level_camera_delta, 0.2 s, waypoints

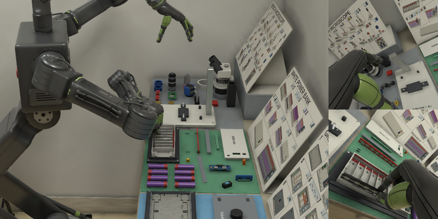R -29 904 1751, 9 99 -6, 99 -10 -11, 0, tips 15 39 124, 16 53 125, 6 45 63, -10 42 56, -22 42 51. L 42 626 1948, 0 100 0, -98 0 -17, 96, tips 15 12 123, 21 -106 124, 4 -106 125, -13 -107 122, -28 -104 102. Base. Camera 1743, 0 43 90, 100 -1 0

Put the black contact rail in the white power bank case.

R500503502500500501500t501512495i502489496m500500500r501500500l501499501 L500500500 B500500500
